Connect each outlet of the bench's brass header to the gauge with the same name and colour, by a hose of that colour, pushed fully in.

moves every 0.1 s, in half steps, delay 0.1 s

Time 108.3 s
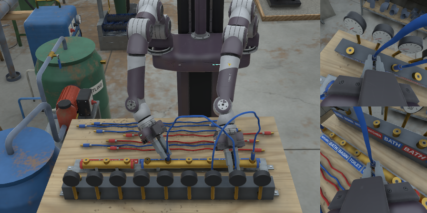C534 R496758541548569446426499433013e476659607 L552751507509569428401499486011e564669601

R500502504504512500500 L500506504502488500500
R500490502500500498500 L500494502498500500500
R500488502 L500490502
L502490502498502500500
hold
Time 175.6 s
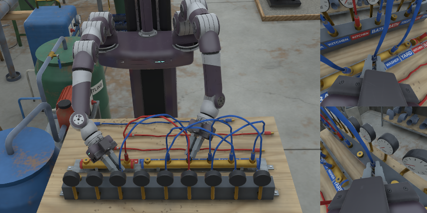C534 R455749512561559447434500425013e423676599 L516758540456566438419501559013e537656602

R500536506508532507500 L500528506510532495500
R500532508508528505500 L500528506508530494500
R498526506508508503500 L498524506506508496500
R498516506506488502500 L498518504504486498500
R498504504502490500500 L498504504504488500500
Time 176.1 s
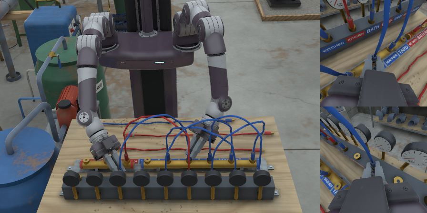C534 R455750512550559437422500438013e427670600 L516758540446566448431501572013e540658600

R498492504500500498500 L498492502502500500500
R498488504 L498490502500504500500
R498488504498502500500 L498488502
hold
hold
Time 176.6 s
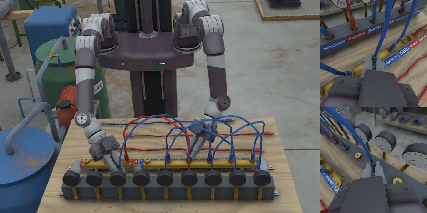C534 R455750512553559439424501435013e426669600 L516758540448566447428500570013e540656601

R498488504498500498518 L498490502496500502518
hold
hold
hold
L500502502
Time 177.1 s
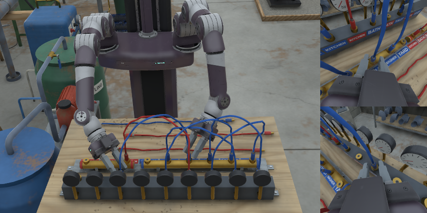C534 R455748513553558439424501435031e426668600 L516756540447565446428500570031e540656602

R494500506 L504496506
R489494517500498502500 L511492515502500500500
R480490529502496506500 L520484527504502496500
R468490538507494510500 L526478532505504490500
R459490549511492517500 L528476534509508483500
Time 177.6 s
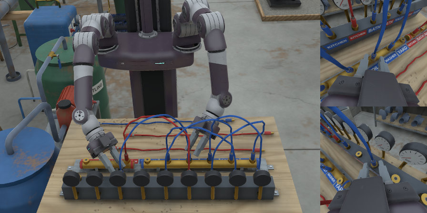C534 R453748515553560440425500434031e424665601 L518755542448567447429500570031e541653603

R450494559515488523500 L526478532513510479500
R442498568518486525500 L524480529515512477500
R436500572520484527500 L520484525516512475500
R435500576520482529500 L517486521516512473500
R435502576520482531500 L515488519516512471500
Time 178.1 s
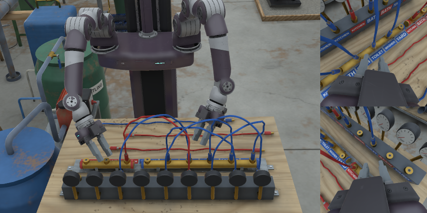C534 R439746531545577455433495426031e419652606 L525749550457581459436505577031e541642607

R439502576520482531500 L517488519516514471500
R444500574518482529519 L523490521516514471519
R466502566516480529500 L534496524514512471500
R488506559516480531500 L546500527514514471500
R507508552514480531500 L558504528514514469500
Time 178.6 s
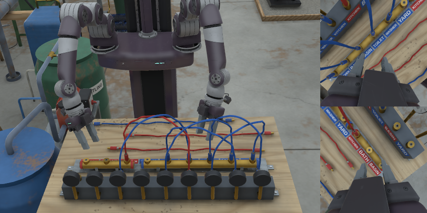C534 R425747551528593475449493414049e417641611 L532747555477594475448509585050e537635609

R523510549512478531500 L566508530514514467500
R531510546510476531500 L568510532514516467500
R533510544510478529500 L568512534514516469500
R533508542510478529500 L568510534514516467500
R533508542510478529500 L570508534512516467500
